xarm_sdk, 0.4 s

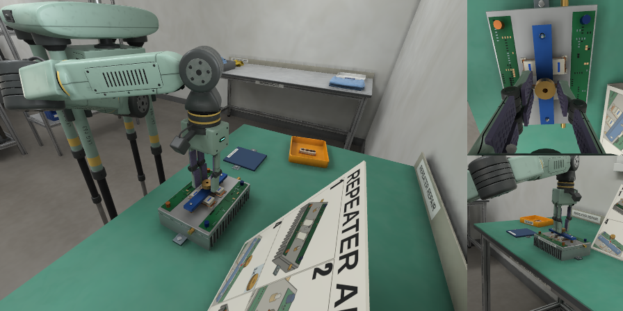R 724 -84 95, 0 0 -100, 99 13 0, 32. Base. Camera 1020 -356 410, -54 66 -52, 76 64 3
arm.set_servo_cartesian([723.6, -84.0, 95.3, 179.9, -0.1, 97.3])
arm.set_gripper_position(223)
base.move(0.0, 0.0, 0.0)

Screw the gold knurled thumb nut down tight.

arm.set_servo_cartesian([723.6, -83.7, 95.2, 179.9, -0.1, 150.4])
base.move(0.0, -0.1, 0.0)
